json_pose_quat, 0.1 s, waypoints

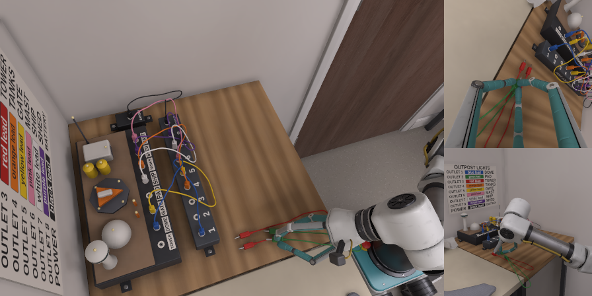R 527 -94 50, 56 -27 -78, -4 -95 31, 6, tips 0 -11 199, 4 2 198, -9 7 199. Base. Camera 756 39 802, -20 -47 -86, -95 32 5
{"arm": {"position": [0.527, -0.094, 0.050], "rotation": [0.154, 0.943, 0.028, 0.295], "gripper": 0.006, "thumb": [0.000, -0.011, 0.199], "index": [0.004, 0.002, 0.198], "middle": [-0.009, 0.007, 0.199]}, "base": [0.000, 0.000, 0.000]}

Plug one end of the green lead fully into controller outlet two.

{"arm": {"position": [0.527, -0.095, 0.056], "rotation": [0.158, 0.942, 0.029, 0.294], "gripper": 0.000, "thumb": [0.000, -0.003, 0.196], "index": [0.001, 0.001, 0.197], "middle": [0.000, -0.005, 0.194]}}
